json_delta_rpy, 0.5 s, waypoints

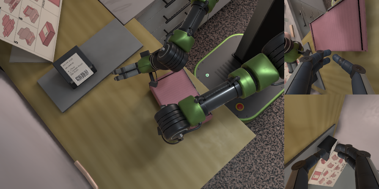R 640 -199 989, 80 -49 -35, 52 24 82, 29, tips 0 -24 145, 12 22 147, -12 22 147. L 613 31 1001, -32 -51 -80, 42 68 -60, 3, tips 0 11 144, 12 -9 146, -12 -10 146. Base. Camera 773 222 1996, -13 -29 -95, -76 65 -9

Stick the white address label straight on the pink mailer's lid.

{"right": {"position": {"x": 52.0, "y": -48.0, "z": -19.5}, "rotation": {"roll": 19.6, "pitch": -22.3, "yaw": -29.5}, "thumb": {"thumb_x": 0.0, "thumb_y": 0.9, "thumb_z": -0.4}, "index": {"index_x": 0.0, "index_y": -0.1, "index_z": 0.1}, "middle": {"middle_x": 0.0, "middle_y": -0.4, "middle_z": -0.3}}, "left": {"position": {"x": -0.4, "y": 0.1, "z": -0.6}, "rotation": {"roll": 0.0, "pitch": -0.1, "yaw": 0.1}, "grip": 0.05, "thumb": {"thumb_x": 0.0, "thumb_y": 1.8, "thumb_z": 0.6}, "index": {"index_x": 0.0, "index_y": -1.4, "index_z": 0.5}, "middle": {"middle_x": 0.0, "middle_y": -1.3, "middle_z": 0.5}}, "base": {"forward": -0.2, "left": -0.1, "turn_left": 0.0}}
